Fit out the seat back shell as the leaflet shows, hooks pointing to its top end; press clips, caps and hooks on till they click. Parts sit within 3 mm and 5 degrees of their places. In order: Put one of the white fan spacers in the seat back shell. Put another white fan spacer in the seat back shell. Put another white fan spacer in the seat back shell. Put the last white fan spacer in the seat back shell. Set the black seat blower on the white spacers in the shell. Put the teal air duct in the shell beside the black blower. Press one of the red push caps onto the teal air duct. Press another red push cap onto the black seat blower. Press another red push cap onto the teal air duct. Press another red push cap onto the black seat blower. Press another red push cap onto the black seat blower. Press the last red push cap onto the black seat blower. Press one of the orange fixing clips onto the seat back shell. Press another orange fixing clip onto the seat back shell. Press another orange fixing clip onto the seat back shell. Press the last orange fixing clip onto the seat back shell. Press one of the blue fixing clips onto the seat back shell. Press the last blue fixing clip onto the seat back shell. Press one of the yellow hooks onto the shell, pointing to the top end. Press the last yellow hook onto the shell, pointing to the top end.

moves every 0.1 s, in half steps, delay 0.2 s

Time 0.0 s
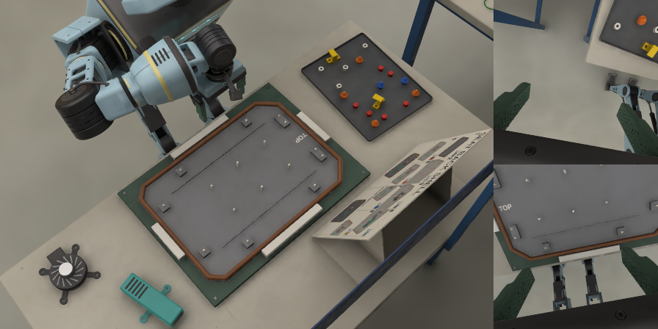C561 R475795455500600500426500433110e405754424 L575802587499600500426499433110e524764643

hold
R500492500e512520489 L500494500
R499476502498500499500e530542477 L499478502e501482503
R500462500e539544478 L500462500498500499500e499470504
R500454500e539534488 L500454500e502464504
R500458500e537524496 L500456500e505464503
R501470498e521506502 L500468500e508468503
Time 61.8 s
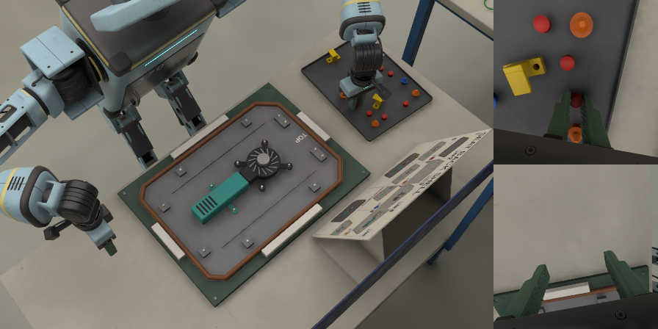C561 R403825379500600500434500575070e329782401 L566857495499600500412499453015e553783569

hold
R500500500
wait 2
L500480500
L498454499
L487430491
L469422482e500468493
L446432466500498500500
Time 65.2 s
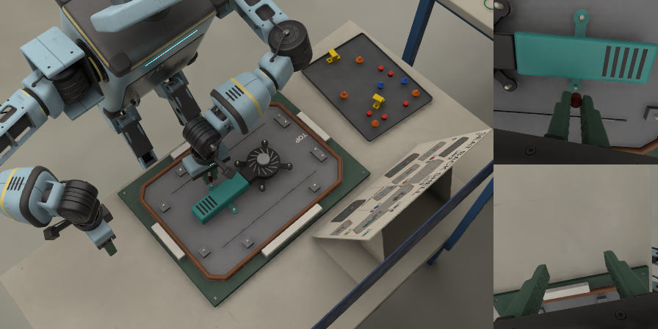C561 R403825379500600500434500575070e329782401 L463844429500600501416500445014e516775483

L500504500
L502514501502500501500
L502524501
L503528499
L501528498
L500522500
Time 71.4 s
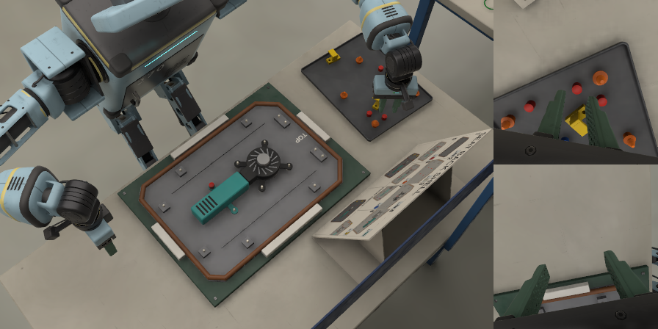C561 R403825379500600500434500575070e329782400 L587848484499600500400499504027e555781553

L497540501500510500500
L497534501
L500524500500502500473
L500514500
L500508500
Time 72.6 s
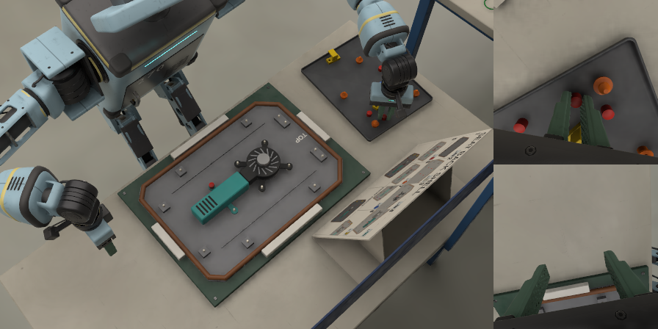C561 R403825379500600500434500575070e329782400 L586857485499600500401499512014e555785553

L472424484500494500500e499466502
L451436469502490501500
L432452454500486500500
L419474446500484500500
L414488442500484500500e497484462
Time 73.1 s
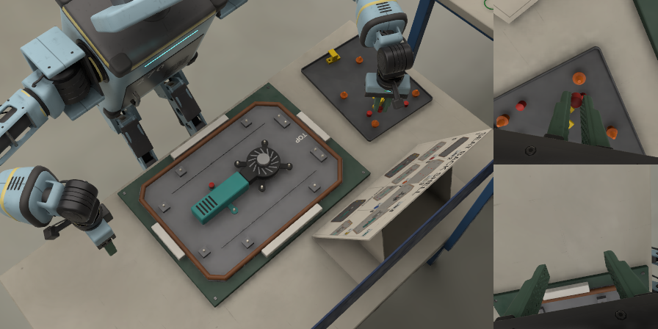C561 R403825379500600500434500575070e329782400 L578840479499600500400499507014e555778553

L412498441502484501500
L410498440499484502500
L409500442499484502500
L411500443500484500500e488490442
L412500441500484500500
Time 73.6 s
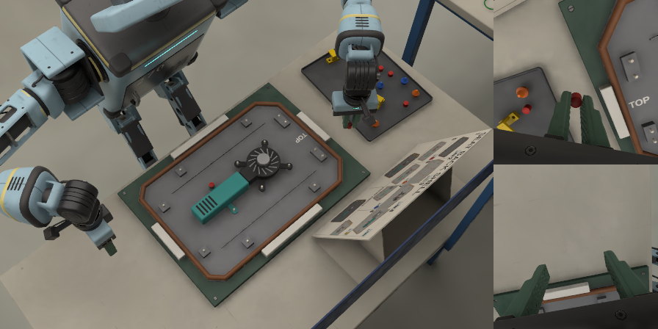C561 R403825378500600500434500575070e329782401 L555838464499600500400499492014e554775542

L410500440500484500500
L409502442501484503500
L409500442499484502500e473494429
L411500443500484500500e466492425
L412500441500484500500e462496424
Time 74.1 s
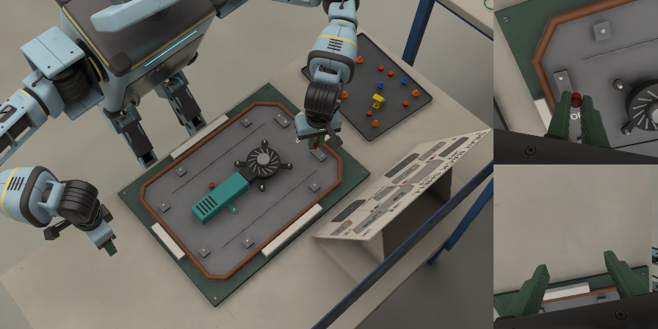C561 R403825378500600500434500575070e329782401 L530838448499600500403499477014e549774525

L412502441499484502500e458498426
L414504442500486500500
L419506448500490500500
L427512454500492500500
L450516467
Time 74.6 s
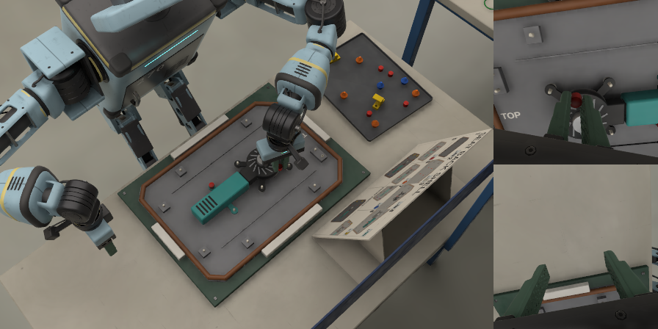C561 R403825379500600500434500575070e329782400 L507838433499600501407500463014e538773504

L470518480
L488514492
hold
L500500500
hold
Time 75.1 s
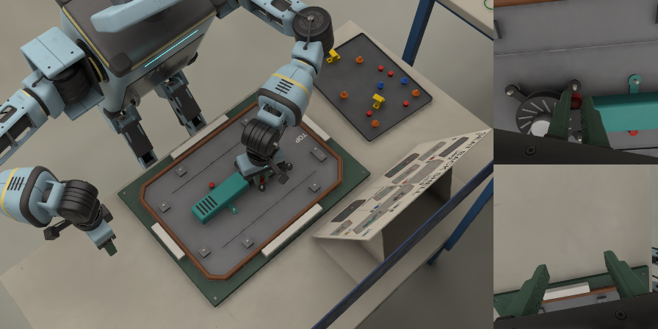C561 R403825379500600500434500575070e329782400 L497842426499600501408500461014e531776495

L500502500
L502512501
L502524501499500502500e502506501
L502530501
L502528501
L500522500
L500516500
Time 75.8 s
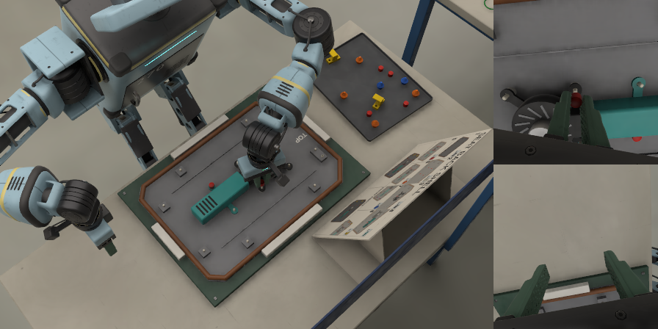C561 R403825379500600500434500575070e329782401 L497846426499600500408499461014e531777495

L500518500
L500524500
L500524500
L500532500
hold
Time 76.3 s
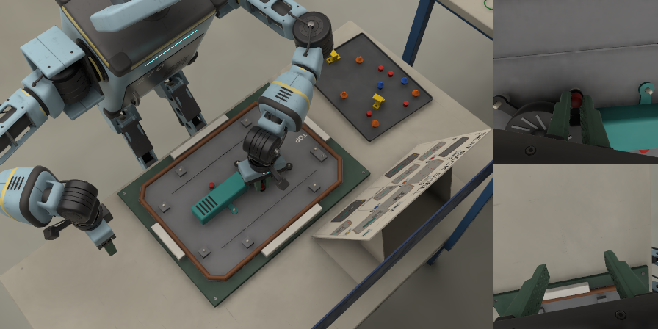C561 R403825379500600500434500575070e329782401 L497851426499600500408499461014e531780495

hold
L499532502
hold
L500528500
L500520500
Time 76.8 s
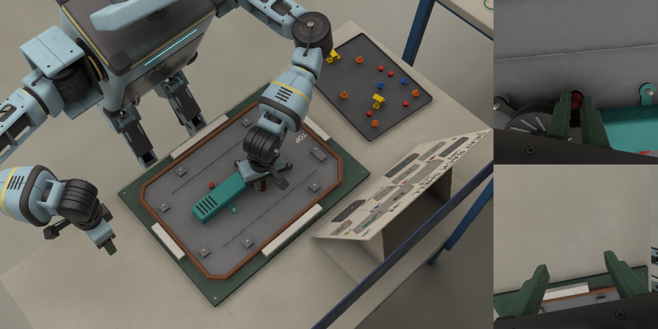C561 R403825379500600500434500575070e329782401 L497851426499600499408499461014e531781495

L500512500
L500504500
L500496500
L500494500
hold
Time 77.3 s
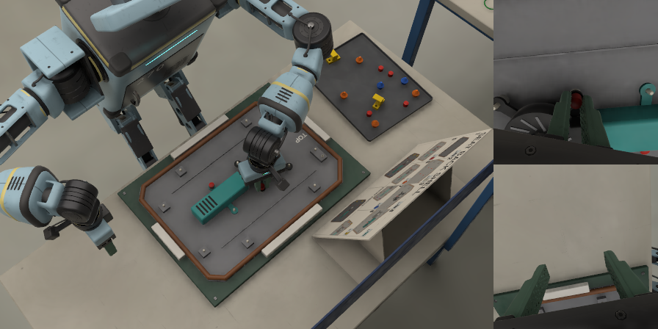C561 R403825379500600500434500575070e329782401 L497851426499600500408499461014e531781495

hold
L500494500501500498513
hold
L499496502500500500500
L499502502
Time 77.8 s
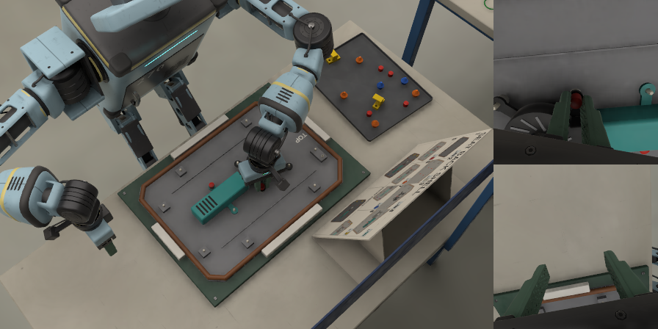C561 R403825378500600500434500575070e329782401 L497851426499600500408499461021e531781495

L500490500
L500468500e501476503
L515450510
L540448527
L565458543500498500500
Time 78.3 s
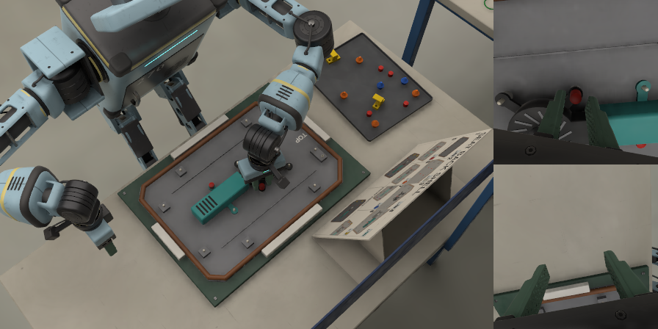C561 R403825378500600500434500575070e329782401 L497847426499600500408499461027e531778495

L584476554
L593490559500498500500e549490574
L594498561e544490575
L593500562501498498500
L593502562501496498500
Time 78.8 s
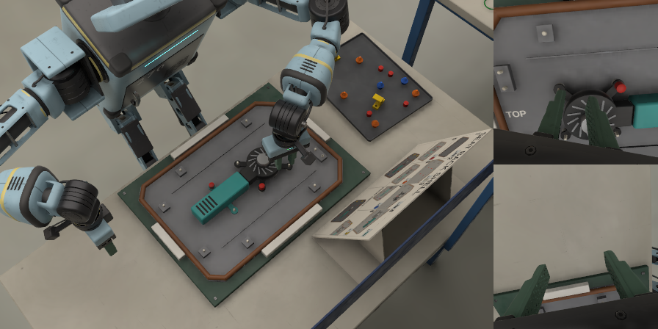C561 R403825379500600500434500575070e329782401 L515838438499600500409499460027e542773510

L594502561
L594502561502498501500
L594500561500498500500e520502571
L594500561500498500500e515498568
L593500562500496500500
